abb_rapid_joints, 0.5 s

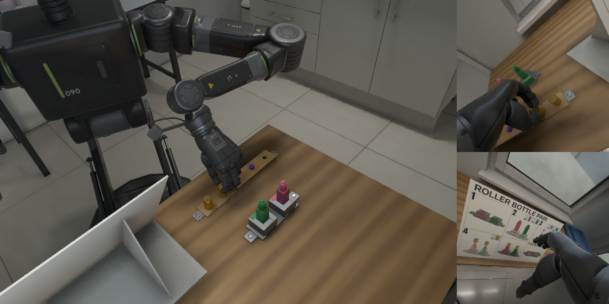R joints 122 44 -77 120 -98 98 -106, 453 -138 283, 0 0 -100, 100 0 0, 96, tips 15 -12 123, 21 106 124, 4 106 125, -13 107 122, -28 104 102. L joints 84 60 -84 137 42 -96 97, 431 235 44, 0 0 -100, -92 -39 0, 17, tips 15 -30 124, 24 -63 125, 6 -62 125, -10 -40 66, -21 -39 60. Torso joints 171. Base. Camera 944 115 641, -70 20 -69, 35 93 -9
T_ROB_R: MoveAbsJ [122.4,44.1,-76.8,120.3,-97.9,97.7,-105.6], vmax, fine, tool0;
T_ROB_R: g_MoveTo 96.0;
T_ROB_R: Set_thumb [15.0,-12.0,123.1];
T_ROB_R: Set_index [21.1,105.6,124.2];
T_ROB_R: Set_middle [4.0,106.3,125.3];
T_ROB_R: Set_ring [-12.5,106.7,121.6];
T_ROB_R: Set_little [-28.1,104.4,102.2];
T_ROB_L: MoveAbsJ [84.0,59.9,-83.8,136.6,41.9,-95.9,97.5], vmax, fine, tool0;
T_ROB_L: g_MoveTo 17.4;
T_ROB_L: Set_thumb [15.3,-30.1,124.2];
T_ROB_L: Set_index [23.7,-62.7,125.3];
T_ROB_L: Set_middle [6.0,-62.4,125.5];
T_ROB_L: Set_ring [-10.0,-40.3,66.3];
T_ROB_L: Set_little [-21.4,-39.5,59.8];
Set_torso [171.5];
Set_base [0.0,0.0,0.0];

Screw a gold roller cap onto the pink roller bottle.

T_ROB_L: MoveAbsJ [82.3,59.7,-84.7,136.0,39.6,-95.2,98.3], vmax, fine, tool0;
T_ROB_L: g_MoveTo 0.0;
T_ROB_L: Set_thumb [19.1,-62.2,110.9];
T_ROB_L: Set_index [20.8,-45.3,119.2];
T_ROB_L: Set_middle [5.0,-46.2,118.1];
T_ROB_L: Set_ring [-9.9,-40.3,62.6];
T_ROB_L: Set_little [-20.6,-39.3,56.3];
Set_base [0.1,0.0,0.0];
